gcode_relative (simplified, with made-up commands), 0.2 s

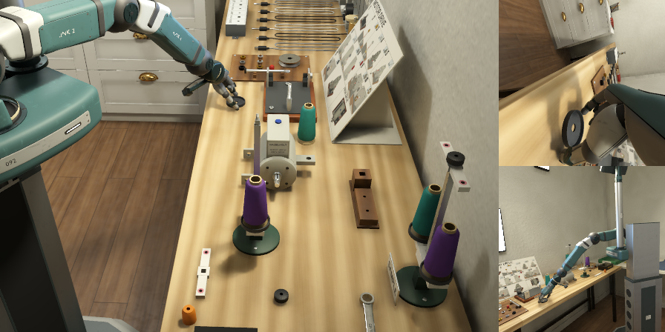R 35 761 13, 42 33 -85, -62 79 0, 45, tips 15 5 124, 15 88 125, 6 43 75. Base. Camera 914 -401 848, -46 65 -60, 81 58 0

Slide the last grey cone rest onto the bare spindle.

G91 G1 X0.0 Y0.0 Z0.0 A0.0 B0.0 C0.0 S38.6
M100 (thumb) 0.7 1.8 0.0
M100 (index) 0.9 -3.3 0.0
